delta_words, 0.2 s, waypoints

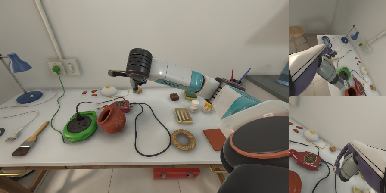R -45 287 465, -9 98 17, 3 -17 98, 0, tips 18 36 104, 19 57 104, 7 33 70, -8 29 64, -17 31 56. L -384 57 189, 38 56 74, 90 -41 -16, 93, tips 15 10 122, 21 -103 119, 4 -105 123, -13 -106 119, -28 -102 98. Camera 1201, 0 57 82, 100 0 0

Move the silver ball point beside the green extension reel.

R left 82 up 14 near 56 tipaway 4 ccw 16 tipleft 1t500504496i501492495m500500500r500500499l501500500 L down 1 tipaway 0
